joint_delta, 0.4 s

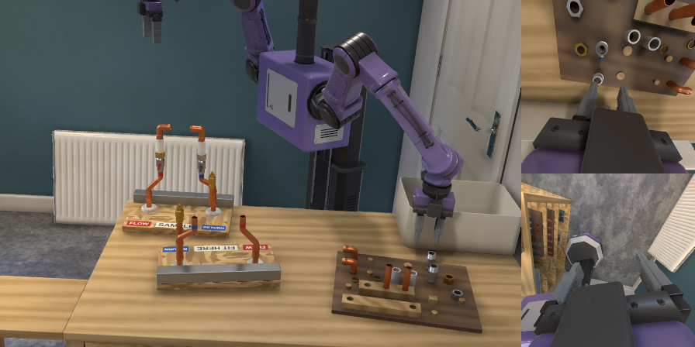R joints 163 -16 -48 88 60 -113 -7, 421 -409 423, 0 0 -100, 0 -100 0, 94. L joints 154 32 -91 108 53 -56 -51, 60 661 112, 1 -2 -100, 79 -61 2, 37. Torso joints 691. Base. Camera 1100 1671 878, -44 -80 -41, -89 46 4

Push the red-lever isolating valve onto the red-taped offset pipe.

R501499500500500500500500 L498539486481513520467500 B500500500
